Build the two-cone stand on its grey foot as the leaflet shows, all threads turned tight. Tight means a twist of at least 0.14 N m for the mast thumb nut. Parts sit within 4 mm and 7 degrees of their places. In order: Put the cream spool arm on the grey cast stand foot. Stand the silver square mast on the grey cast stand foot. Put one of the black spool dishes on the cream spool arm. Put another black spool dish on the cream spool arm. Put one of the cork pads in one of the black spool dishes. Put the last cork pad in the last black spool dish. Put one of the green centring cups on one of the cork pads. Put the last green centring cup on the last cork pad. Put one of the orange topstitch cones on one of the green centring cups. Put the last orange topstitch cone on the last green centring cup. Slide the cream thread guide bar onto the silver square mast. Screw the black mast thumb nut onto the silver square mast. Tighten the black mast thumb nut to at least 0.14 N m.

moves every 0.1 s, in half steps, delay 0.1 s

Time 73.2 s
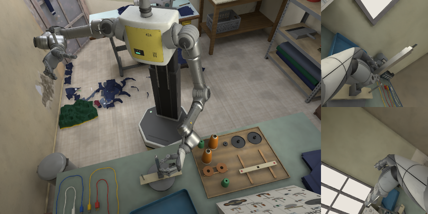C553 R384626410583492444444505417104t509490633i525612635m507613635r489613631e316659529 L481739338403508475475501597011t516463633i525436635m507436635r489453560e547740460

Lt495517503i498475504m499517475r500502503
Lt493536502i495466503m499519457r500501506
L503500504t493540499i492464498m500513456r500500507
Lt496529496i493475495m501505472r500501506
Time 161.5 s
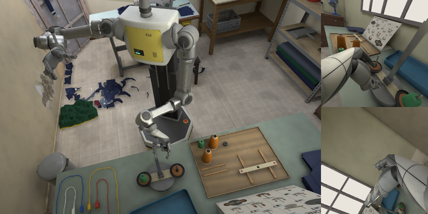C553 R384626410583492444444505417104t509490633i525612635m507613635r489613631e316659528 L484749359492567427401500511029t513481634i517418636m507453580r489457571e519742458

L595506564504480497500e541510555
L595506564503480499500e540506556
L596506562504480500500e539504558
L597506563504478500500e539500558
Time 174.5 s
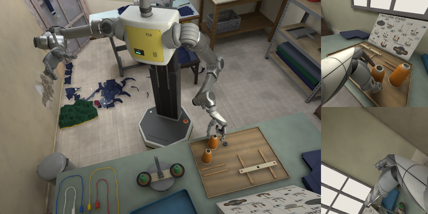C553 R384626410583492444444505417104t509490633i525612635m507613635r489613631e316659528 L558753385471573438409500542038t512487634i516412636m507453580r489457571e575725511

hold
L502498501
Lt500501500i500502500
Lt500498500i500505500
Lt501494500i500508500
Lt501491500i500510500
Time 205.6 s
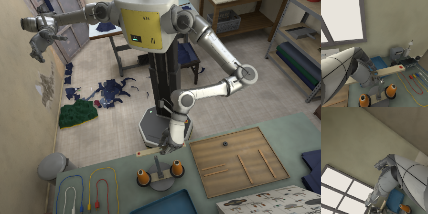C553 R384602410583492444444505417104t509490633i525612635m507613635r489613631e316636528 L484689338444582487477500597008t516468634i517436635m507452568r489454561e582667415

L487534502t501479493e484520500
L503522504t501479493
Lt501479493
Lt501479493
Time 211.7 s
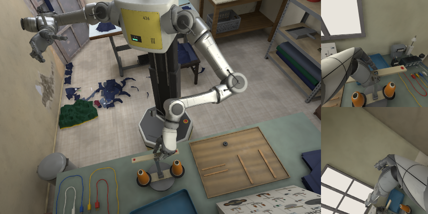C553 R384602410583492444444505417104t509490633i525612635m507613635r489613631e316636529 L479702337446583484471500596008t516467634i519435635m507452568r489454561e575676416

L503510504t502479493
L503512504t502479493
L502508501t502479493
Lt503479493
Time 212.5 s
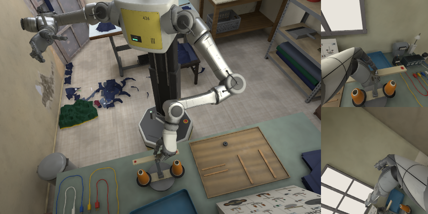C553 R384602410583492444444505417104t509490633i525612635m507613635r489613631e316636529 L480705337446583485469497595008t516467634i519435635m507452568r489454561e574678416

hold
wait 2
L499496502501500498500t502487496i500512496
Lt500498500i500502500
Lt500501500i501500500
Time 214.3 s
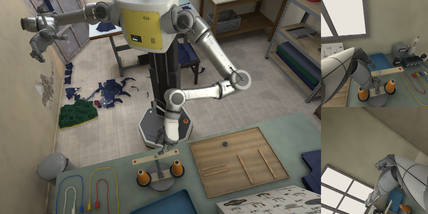C553 R384602410583492444444505417104t509490633i525612635m507613635r489613631e316636529 L483694346449584484467498594023t514477634i516422636m507453579r489456570e579673416

L555554578506494485500e537512548
L576558561506492485500e550496553
L587560546506492485500
L592560535508494486500
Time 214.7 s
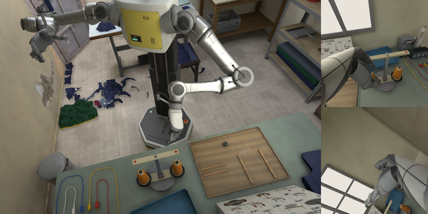C553 R384602410583492444444505417104t509490633i525612635m507613635r489613631e316636529 L492704362457589484463499593023t514477634i516422636m507453580r489456571e586675426

L594560529509494484500
L595556527506492485500
L596556526506492485500e544470548
L594556525506492485500e541466541
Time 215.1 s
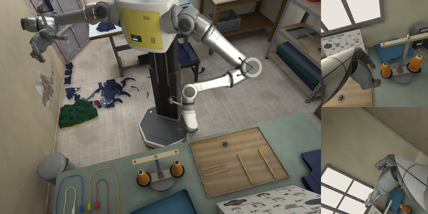C553 R384602410583492444444505417104t509490633i525612635m507613635r489613631e316636528 L512717369467593487458498591023t514477634i516422636m507453580r489456571e598671438

L594556525506494485500e535468540
L594556525506494485500e531470538
L597556524506492485500e526472535
L597558524506492485500
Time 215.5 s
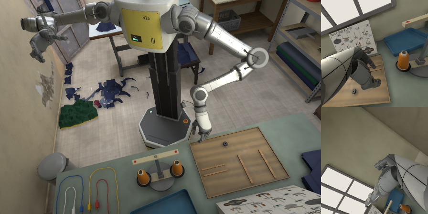C553 R384602410583492444444505417104t509490633i525612635m507613635r489613631e316636528 L532729374477597489454499589023t514477634i516422636m507453580r489456571e606663447

L596558526508492486500
L594556525508492486500
L594556525508492486500e513484521
L595556523508492486500e511486517
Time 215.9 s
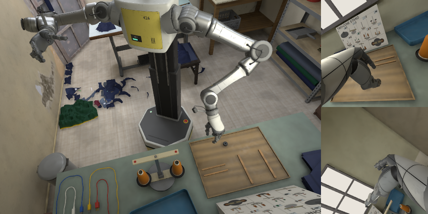C553 R385602410583492444444505417104t509490633i525612635m507613635r489613631e316636528 L552741378488599494449499586023t514477634i516422636m507453580r489456571e610659455

L593554522508494486500e507492516
L581548522507494488500e505498516
L564538517504496489500e501502510
L537522511502496492500
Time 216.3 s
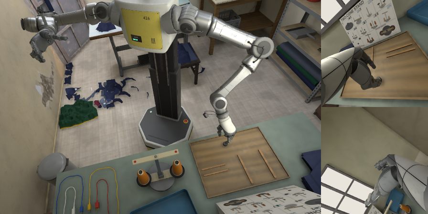C553 R385602410583493444444505417104t509490633i525612635m507613635r489613631e316636528 L571753383497600499445499583023t514477634i516422636m507453580r489456571e612656459

L513506505
hold
L499498502
hold
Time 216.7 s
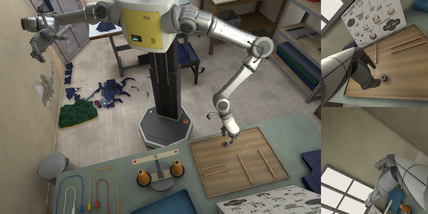C553 R385602410583493444444505417104t509490633i525612635m507613635r489613631e316636528 L576756384500600500443500582023t514477634i516422636m507453580r489456571e612657459

L501498503
L501502503
L501522503
L499544502
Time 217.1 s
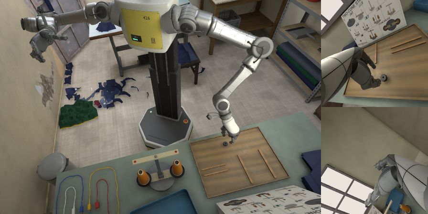C553 R385602410583492444444505417104t509490633i525612635m507613635r489613631e316636528 L576756384500600500443500582023t514477634i516422636m507453580r489456571e612657460

L499556502
L501554503
L501544503
L499530502
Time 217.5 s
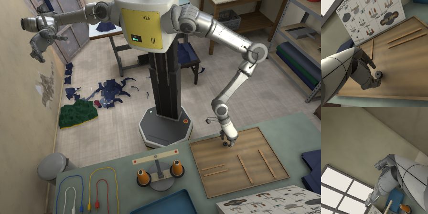C553 R385602410583493444444505417104t509490633i525612635m507613635r489613631e316636528 L576768384500600500443500582023t514477634i516422636m507453580r489456571e609666461

L498516503
hold
L501498503
hold
Lt500499500i500503500
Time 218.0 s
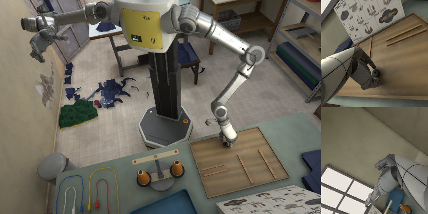C553 R385602410583492444444505417104t509490633i525612635m507613635r489613631e316636528 L576771384500600500443500582023t514477634i516422636m507453580r489456571e607670462

Lt501495500i500507499
Lt501492500i500510499
Lt502490500i501511500
Lt502490500i501509500
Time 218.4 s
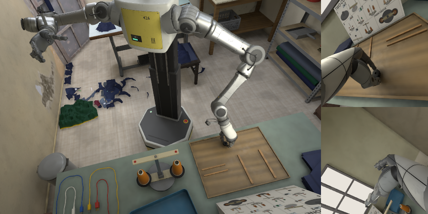C553 R385602410583492444444505417104t509490633i525612635m507613635r489613631e316636528 L576771384500600500443500582013t515471634i516430635m507453580r489456571e607670462

Lt500498499i500502499
Lt500492497i501508496m500500498r500500497
Lt501486495i502514494m500500496
L500496500t501484495i502515495r500500497
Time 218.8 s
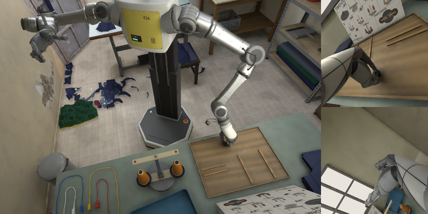C553 R384602410583492444444505417104t509490633i525612635m507613635r489613631e316636528 L576771384500600500443500582012t515470634i517431635m507453579r489456570e607670462

L497482501t501483496i502515496m500500497r500500497e506484490
L493464501t501484496m500500497r500500497
L475446495500498500500t501484496m500500497r500500497
L455436491502494501500t501485496i503516495m500500497r500500497
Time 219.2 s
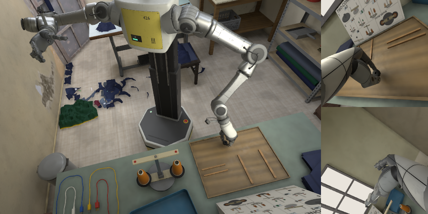C553 R385602410583492444444505417104t509490633i525612635m507613635r489613631e316636528 L575766384500600500443500582011t515469634i516431635m507452574r489456566e609667461

L431430484500490500500t501485496m500500497r500499497
L417430481500488500500t501485496m500500497r500499497e479516459
L409432479500488500500t501485496m500500497e470528451
L407432478502488501500t501485496m500500497r500499498e461536446
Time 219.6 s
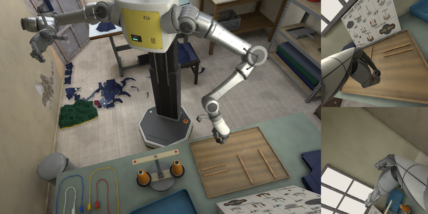C553 R384602410583492444444505417104t509490633i525612635m507613635r489613631e316636528 L560752381500600499437500578011t515469634i517431635m507452571r489455562e607666455

L407434478502486501500t501485496m500499498e452544442
L407432478501486498500t501485496r500499499e444546437
L406434480501488498500t501485496r499499499e434548434
L404432479500488500500t501485496e427546430
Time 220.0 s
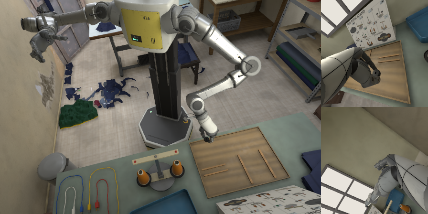C553 R384602410583492444444505417104t509490633i525612635m507613635r489613631e316636528 L541739376500600500430500572011t515469634i517431635m507451568r489454561e599674445

L404434479502488501500t501485496e419544428
L405434477502488501500t501485496e419518411
L407436478502488501500t501485496e439440370
L415438480500488500500t501485496e450374347
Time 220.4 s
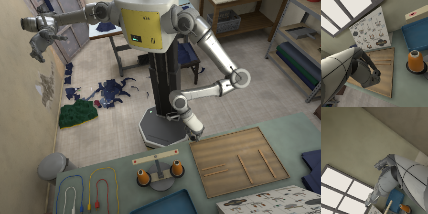C553 R384602410583492444444505417104t509490633i525612635m507613635r489613631e316636528 L522725371499600500424500565011t515469634i517431635m507451568r488454560e584682430

L420436479501488498500t501485496e442354353
L416434478503488499500t501485496e423368375
L411430478502486501500t502485496e410384395
L411430476502486501500t502485496e403398414
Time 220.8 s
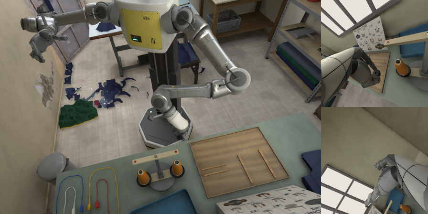C553 R384602410583492444444505417104t509490633i525612635m507613635r489613631e316636528 L504713367501600499419501559011t515469634i517431635m507451568r488454560e571657401

L413430468503486502500t502485496e405408431
L417430461503488502500t502485496e403408444
L426434448502488501500t502485496e406404455
L438436431500488500500t502485496e416398467
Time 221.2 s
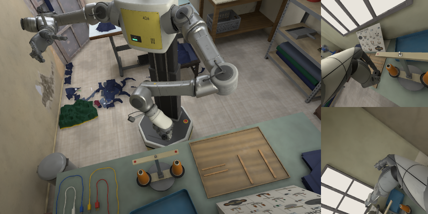C553 R384602410583492444444505417104t509490633i525612635m507613635r489613631e316636529 L486699359500600500414500551011t515469634i517431635m507451568r488454560e552637387

L460450416500490500500t502485496e428406481
L480464409499494502500t502485496e447436489
L496490425499496502500t502485496e464478494
L503518454e477510496
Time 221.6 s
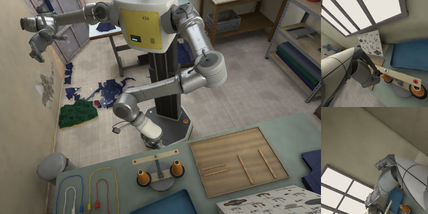C553 R384602410583492444444505417104t509490633i525612635m507613635r489613631e316635529 L478691342501600501411500545011t515469634i517431635m507451568r488454560e537619381

L504524480
L503514495497500501500
hold
hold
